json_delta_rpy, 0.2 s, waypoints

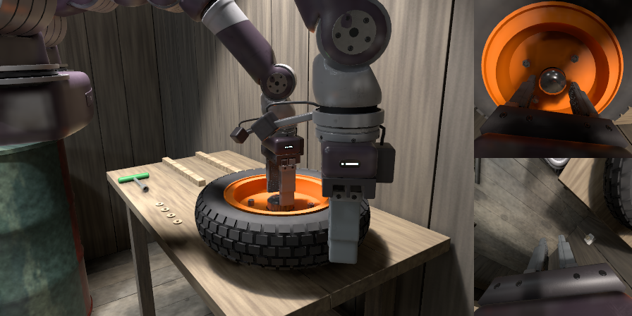R 385 -423 175, 0 0 -100, 57 82 0, 23. L 485 -102 110, 0 0 -100, 15 99 0, 66. Base. Camera 142 -721 380, 36 89 -27, 92 -39 -4

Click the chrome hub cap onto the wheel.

{"right": {"position": {"x": -0.4, "y": 0.0, "z": 0.0}, "rotation": {"roll": -0.1, "pitch": 0.0, "yaw": 0.0}}, "left": {"position": {"x": -0.3, "y": 0.4, "z": -14.8}, "rotation": {"roll": -0.3, "pitch": -0.3, "yaw": 0.0}}, "base": {"forward": 0.0, "left": 0.1, "turn_left": 0.0}}
